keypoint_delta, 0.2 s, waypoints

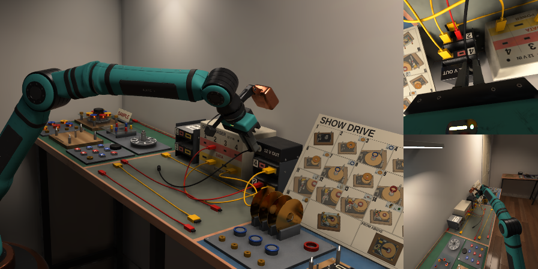R 161 422 1414, 47 82 34, -60 0 80, 10. Camera 576, 1 27 96, 100 -3 0

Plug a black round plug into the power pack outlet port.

R508501507495500509507500493
